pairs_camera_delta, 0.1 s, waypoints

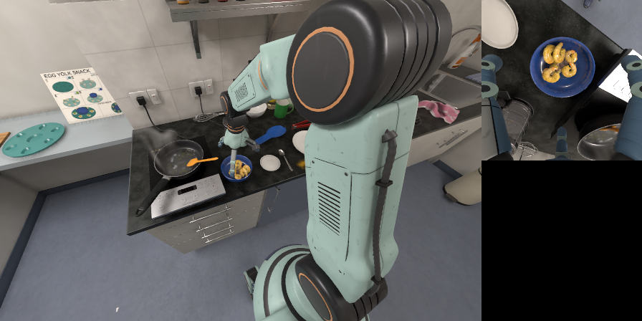R -17 -19 674, -1 61 79, -93 28 -22, 142, tips 0 -93 140, 81 46 140, -81 47 140. Base. Head -20 52. Camera 646, 0 -62 -78

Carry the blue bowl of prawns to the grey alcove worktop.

position x=+0 y=+0 z=+0 rotation rx=-0.4 ry=-0.4 rz=+0.1 grip=-1 thumb thumb_x=+0 thumb_y=+0 thumb_z=+0 index index_x=+0 index_y=+0 index_z=+0 middle middle_x=+0 middle_y=+0 middle_z=+0 | base forward=+0 left=+1 turn_left=+0.0
